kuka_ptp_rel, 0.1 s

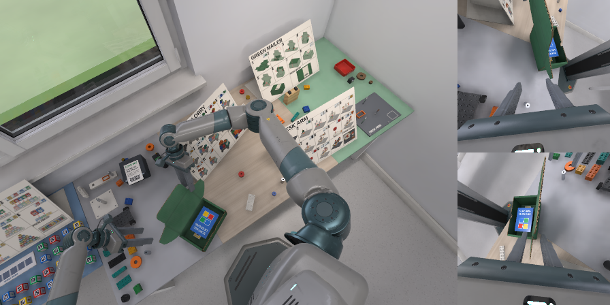R joints 69 39 -77 90 104 -88 -40, 560 -161 197, -36 36 -86, 93 4 -37, 36. L joints 78 30 -95 77 115 -76 -48, 600 100 167, -37 -39 -85, -93 6 37, 66. Torso joints 737. Base. Camera 181 -47 1197, 29 -31 -91, -84 -54 -8

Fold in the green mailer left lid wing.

R: PTP_REL {A1 -0.65, A2 -1.28, A3 -0.28, A4 0.40, A5 -1.20, A6 1.04, A7 1.27}
R: GRIP(33.5)
L: PTP_REL {A1 -0.37, A2 -0.12, A3 -0.05, A4 0.16, A5 -0.30, A6 0.39, A7 0.17}
